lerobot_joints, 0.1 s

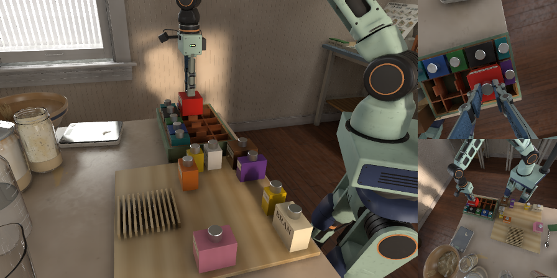R joints 34 41 33 80 -23 66 -28, 586 -133 148, 0 0 -100, 50 -86 0, 25. Torso joints 426. Base. Camera 291 762 480, 21 -85 -49, -97 -25 2
{"j1.pos": 34.3, "j2.pos": 40.6, "j3.pos": 33.2, "j4.pos": 79.9, "j5.pos": -23.1, "j6.pos": 66.2, "j7.pos": -28.3, "grip.pos": 18, "t1.pos": 425.9, "forward.pos": 0.0, "left.pos": 0.0, "turn_left.pos": 0.0}

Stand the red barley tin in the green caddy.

{"j1.pos": 34.1, "j2.pos": 41.6, "j3.pos": 32.6, "j4.pos": 81.1, "j5.pos": -23.6, "j6.pos": 64.0, "j7.pos": -27.9, "grip.pos": 1, "t1.pos": 425.9, "forward.pos": 0.0, "left.pos": 0.0, "turn_left.pos": 0.0}
